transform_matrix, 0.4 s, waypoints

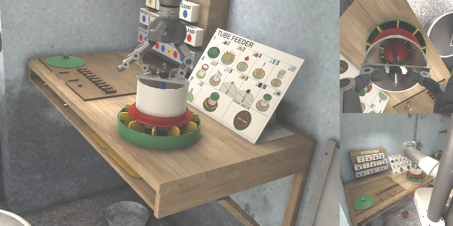R 698 -1 1030, 0 1 -100, -99 11 0, 40, tips 0 -33 157, 30 125 157, 0 31 160, -30 125 157. Camera 703 -1223 1433, 2 92 -40, 100 2 10
matrix: -0.113 -0.994 0.002 0.698 -0.993 0.113 0.010 -0.001 -0.010 0.000 -1.000 1.030; gripper: 0.040; thumb: 0.000 -0.033 0.157; index: 0.030 0.125 0.157; middle: 0.000 0.031 0.160; ring: -0.030 0.125 0.157

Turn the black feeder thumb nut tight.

matrix: 0.744 -0.669 -0.002 0.699 -0.669 -0.744 0.002 -0.002 -0.003 0.000 -1.000 1.030; gripper: 0.041; index: 0.030 0.124 0.157
